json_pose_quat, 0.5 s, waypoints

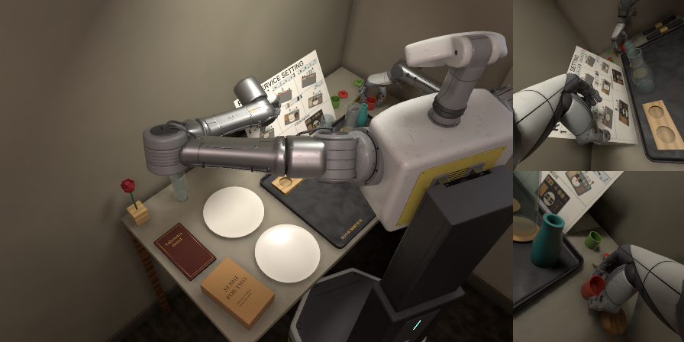R 684 -295 35, 0 0 -100, 71 70 0, 37, tips 14 20 134, 25 74 135, 6 73 135, -11 68 131. L 517 225 242, 0 0 -100, -71 70 0, 62, tips 12 -12 134, 25 -89 135, 7 -90 136, -11 -90 132. Base. Camera -460 616 1282, 59 -21 -78, -34 -94 0
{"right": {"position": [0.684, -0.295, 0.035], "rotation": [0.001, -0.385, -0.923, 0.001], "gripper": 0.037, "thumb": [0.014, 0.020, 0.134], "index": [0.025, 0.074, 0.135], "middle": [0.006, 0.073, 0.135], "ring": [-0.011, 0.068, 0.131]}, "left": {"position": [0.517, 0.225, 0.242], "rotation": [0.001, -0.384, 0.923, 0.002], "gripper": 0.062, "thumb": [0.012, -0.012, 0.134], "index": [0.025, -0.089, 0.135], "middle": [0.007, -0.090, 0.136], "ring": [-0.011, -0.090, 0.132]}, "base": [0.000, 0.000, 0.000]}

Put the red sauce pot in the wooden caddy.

{"right": {"position": [0.680, -0.248, 0.084], "rotation": [0.000, -0.360, -0.933, 0.001], "gripper": 0.022, "thumb": [0.014, 0.032, 0.132], "index": [0.024, 0.067, 0.134], "middle": [0.006, 0.070, 0.134], "ring": [-0.011, 0.067, 0.131]}, "left": {"position": [0.506, 0.303, 0.240], "index": [0.025, -0.090, 0.135]}}
